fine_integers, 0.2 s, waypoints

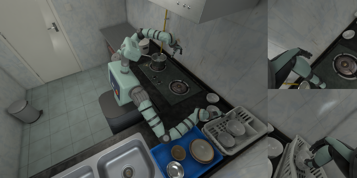R 541 -567 178, 50 -21 -84, 78 -31 55, 28, tips 13 19 104, 18 60 106, 3 60 105. L 530 -25 402, 0 0 -100, -100 0 0, 81, tips 13 10 103, 18 -89 104, 3 -90 105. Base. Camera -180 -696 1061, 25 59 -77, 89 -44 -5
54140,-56739,17849,21747,14691,4228,2818,1273,1900,10421,1788,5961,10556,347,5994,10537,52969,-2463,40244,-22193,22195,-17,8060,1269,1031,10332,1783,-8903,10426,347,-8952,10525,0,0,0

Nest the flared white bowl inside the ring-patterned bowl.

51040,-52460,17073,21009,15799,4805,2855,1270,1836,10425,1789,5965,10555,348,5957,10537,52993,-2473,40243,-22188,22190,-10,8060,1269,1031,10332,1783,-8903,10426,347,-8952,10525,0,-1,-2
